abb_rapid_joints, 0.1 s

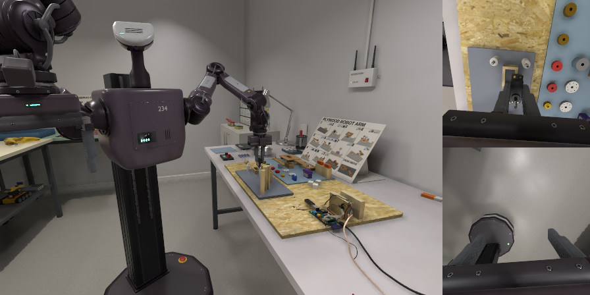R joints -12 139 27 106 -80 47 128, 425 -323 298, 0 0 -100, 0 -100 0, 110. L joints 36 137 -63 129 -55 18 67, 201 509 96, 0 0 -100, 50 86 0, 19. Torso joints 592. Base. Camera 847 -339 410, -72 66 -23, 68 73 -3
T_ROB_R: MoveAbsJ [-12.4,139.2,26.7,106.1,-80.2,47.5,128.0], vmax, fine, tool0;
T_ROB_R: g_MoveTo 110.0;
T_ROB_L: MoveAbsJ [36.1,136.8,-62.9,128.8,-55.0,18.3,67.2], vmax, fine, tool0;
T_ROB_L: g_MoveTo 19.0;
Set_torso [591.9];
Set_base [0.0,0.0,0.0];

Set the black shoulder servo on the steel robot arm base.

T_ROB_L: MoveAbsJ [37.0,137.6,-65.0,131.3,-53.8,16.7,67.7], vmax, fine, tool0;
T_ROB_L: g_MoveTo 0.0;
Set_base [0.0,-0.1,0.0];
